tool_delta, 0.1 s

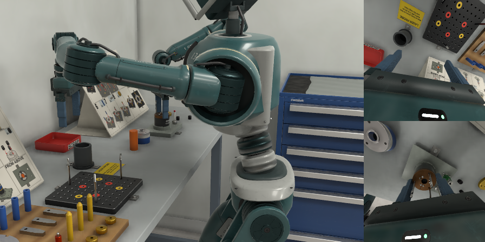R -73 495 1795, 0 100 0, -41 0 91, 57. L -317 382 1343, 0 100 0, -10 0 -99, 110. Base. Camera 570, 0 28 96, 100 -1 0

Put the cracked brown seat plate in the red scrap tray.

R501500500500500500490 L500500500
